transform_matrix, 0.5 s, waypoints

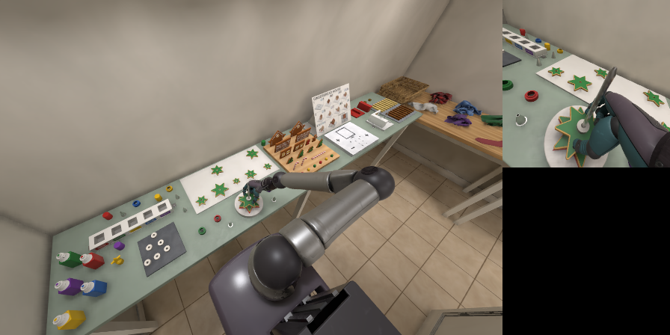R 424 -149 77, -5 36 -93, 99 16 0, 35, tips 16 13 124, 15 81 126, 7 44 67, -10 42 59, -22 41 53. Base. Camera 6 109 890, 55 -36 -76, -55 -84 0
matrix: -0.150 0.987 -0.055 0.424 0.917 0.159 0.365 -0.149 0.369 0.004 -0.929 0.077; gripper: 0.035; thumb: 0.016 0.013 0.124; index: 0.015 0.081 0.126; middle: 0.007 0.044 0.067; ring: -0.010 0.042 0.059; little: -0.022 0.041 0.053
base: 0.000 0.000 0.000

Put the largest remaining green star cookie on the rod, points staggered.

matrix: -0.150 0.987 -0.054 0.424 0.917 0.159 0.365 -0.149 0.369 0.005 -0.929 0.078; gripper: 0.047; thumb: 0.016 0.004 0.124; index: 0.015 0.088 0.125; middle: 0.006 0.043 0.074; ring: -0.010 0.041 0.065; little: -0.021 0.039 0.059
